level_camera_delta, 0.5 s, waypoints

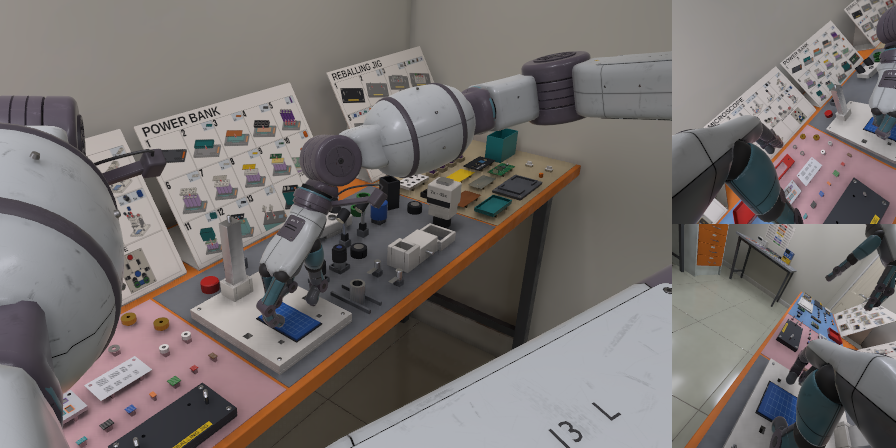R -76 563 759, 0 100 0, -67 0 -75, 36, tips 22 19 141, 23 96 142, 9 55 81. L -297 384 566, 0 100 0, 48 0 -88, 119, tips 22 14 152, 30 -130 154, 6 -130 154. Base. Camera 608, -1 47 88, 100 2 0

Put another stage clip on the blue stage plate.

R500496500500500500501t501500499i500501500m500499512 L500500500 B500500500
